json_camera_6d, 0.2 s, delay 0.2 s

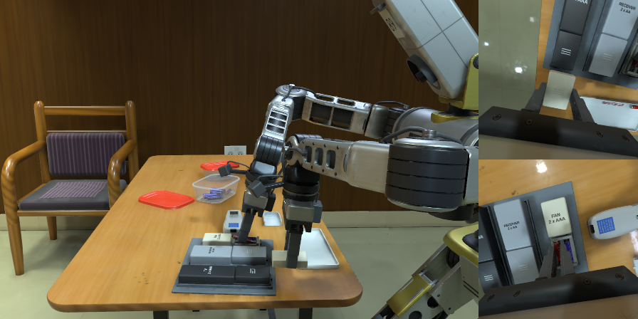R 9 175 993, -27 93 23, 5 -23 97, 9. L 100 186 834, -10 97 24, 4 -23 97, 45. Base. Camera 438, 0 -97 -23
{"right": {"position": [0.009, 0.175, 0.993], "rotation": [-0.961, -0.277, -0.017, 0.049, -0.229, 0.972], "gripper": 0.009}, "left": {"position": [0.100, 0.186, 0.834], "rotation": [-0.994, -0.109, 0.020, 0.045, -0.232, 0.972], "gripper": 0.045}, "base": [0.000, 0.000, 0.000]}

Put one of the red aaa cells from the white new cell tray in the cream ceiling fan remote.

{"right": {"position": [0.017, 0.177, 0.994], "rotation": [-0.964, -0.266, -0.016, 0.048, -0.230, 0.972], "gripper": 0.006}, "left": {"position": [0.100, 0.186, 0.834], "rotation": [-0.994, -0.108, 0.018, 0.043, -0.233, 0.971], "gripper": 0.035}, "base": [0.000, 0.000, 0.000]}
